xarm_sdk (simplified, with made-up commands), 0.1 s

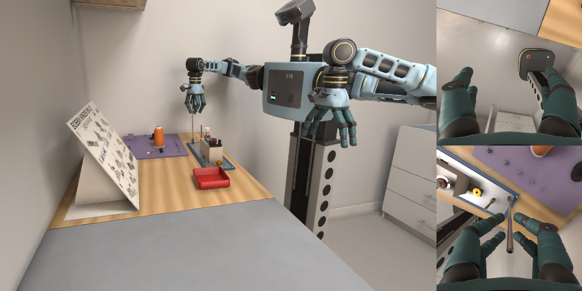R 327 -388 181, 0 0 -100, 29 -96 0, 13, tips 18 -15 131, 19 14 132, -19 15 131, -19 -14 131. L 285 360 219, 0 0 -100, 0 -100 0, 112, tips 19 66 131, 19 -66 131, -19 -66 131, -19 66 131. Base. Camera 920 826 406, -49 -82 -29, -86 51 2
right.set_servo_cartesian([327.5, -388.0, 180.7, -180.0, 0.0, 16.8])
right.set_gripper_position(98)
right.move_thumb(18.3, -14.7, 131.0)
right.move_index(18.6, 14.4, 131.5)
right.move_middle(-18.6, 14.6, 131.2)
right.move_ring(-18.6, -14.2, 131.0)
left.set_servo_cartesian([285.2, 359.8, 219.5, -180.0, 0.1, 0.0])
left.set_gripper_position(850)
left.move_thumb(18.6, 66.1, 131.0)
left.move_index(18.6, -66.1, 131.0)
left.move_middle(-18.6, -66.1, 131.0)
left.move_ring(-18.6, 66.1, 131.0)
base.move(0.0, 0.0, 0.0)

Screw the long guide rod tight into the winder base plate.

right.set_servo_cartesian([335.0, -398.3, 181.2, -179.9, 0.0, 55.8])
right.set_gripper_position(96)
right.move_thumb(18.3, -15.2, 131.5)
right.move_index(18.6, 14.3, 131.6)
right.move_middle(-18.6, 14.1, 131.4)
right.move_ring(-18.6, -13.9, 131.2)
left.set_servo_cartesian([285.2, 359.6, 219.5, -180.0, 0.1, 0.0])
base.move(-0.1, -0.1, 0.0)
